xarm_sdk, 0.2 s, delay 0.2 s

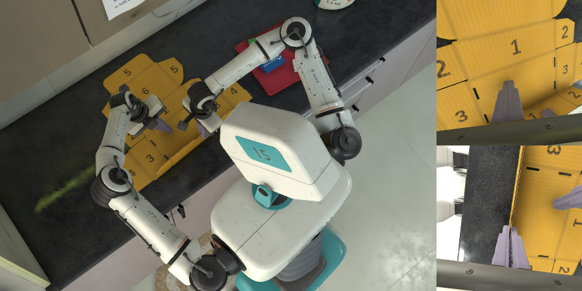R 409 -84 52, 0 -1 -100, 100 -4 0, 2. L 512 -18 27, -20 -37 -91, -9 -92 39, 0. Base. Camera -131 371 1619, 28 -27 -92, -70 -71 0
right.set_servo_cartesian([408.9, -84.5, 51.9, 179.9, 0.3, 87.4])
right.set_gripper_position(17)
left.set_servo_cartesian([511.7, -18.4, 26.9, 156.9, 8.6, -9.2])
left.set_gripper_position(0)
base.move(0.0, 0.0, 0.0)

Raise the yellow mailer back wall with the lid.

right.set_servo_cartesian([408.6, -84.6, 51.8, 180.1, -0.1, 87.2])
right.set_gripper_position(0)
left.set_servo_cartesian([593.7, -22.3, 21.1, 158.3, -1.7, -7.3])
base.move(-0.1, 0.1, 0.0)
